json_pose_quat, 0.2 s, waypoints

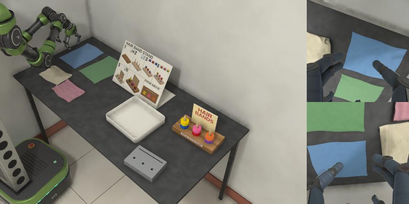R 655 14 956, -2 1 -100, -99 14 2, 61, tips 0 -39 145, 12 39 147, -12 38 146. L 673 140 957, -2 0 -100, 100 7 -2, 61, tips 0 39 145, 12 -39 147, -12 -38 146. Base. Camera -586 -1556 2214, 59 42 -69, 58 -82 0
{"right": {"position": [0.655, 0.014, 0.956], "rotation": [0.006, 0.657, -0.754, -0.009], "gripper": 0.061, "thumb": [0.000, -0.039, 0.145], "index": [0.012, 0.039, 0.147], "middle": [-0.012, 0.038, 0.146]}, "left": {"position": [0.673, 0.140, 0.957], "rotation": [0.007, -0.681, -0.732, 0.005], "gripper": 0.061, "thumb": [0.000, 0.039, 0.145], "index": [0.012, -0.039, 0.147], "middle": [-0.012, -0.038, 0.146]}, "base": [0.000, 0.000, 0.000]}

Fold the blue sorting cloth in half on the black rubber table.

{"right": {"position": [0.702, 0.009, 0.981], "rotation": [-0.004, 0.670, -0.742, 0.006], "gripper": 0.058, "thumb": [0.000, -0.037, 0.145], "index": [0.012, 0.036, 0.146], "middle": [-0.012, 0.036, 0.146]}, "left": {"position": [0.719, 0.136, 0.982], "rotation": [-0.003, -0.669, -0.743, -0.003], "gripper": 0.059, "thumb": [0.000, 0.039, 0.146], "index": [0.012, -0.038, 0.147], "middle": [-0.012, -0.037, 0.147]}}
